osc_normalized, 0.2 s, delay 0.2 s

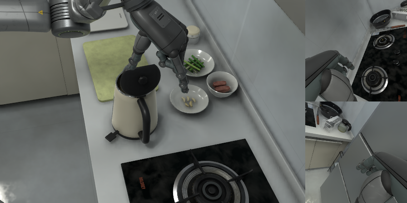R 688 -495 293, 0 0 -100, 100 0 0, 114, tips 18 -13 147, 25 124 148, 5 125 149, -15 125 145, -33 123 122. L 688 496 406, 0 0 -100, -100 -1 0, 82, tips 18 13 147, 18 -122 148, 7 -52 89, -12 -48 79, -25 -46 72. Camera 929 3 943, -30 59 -75, 86 50 5

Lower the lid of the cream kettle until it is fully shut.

[0.000, 0.000, 0.000, 0.000, 0.000, 0.000, -1.00, 0.000, 0.000, 0.000, 0.000, 0.000, 0.000, 0.000, 0.000, 0.000, 0.000, 0.000, 0.000, 0.000, 0.000, 0.000, -0.067, 0.059, -0.056, -0.011, -0.008, 0.210, -0.04, 0.000, -0.035, -0.002, 0.000, 0.040, 0.003, 0.000, 0.000, 0.000, 0.000, 0.000, 0.000, 0.000, 0.000, 0.000]
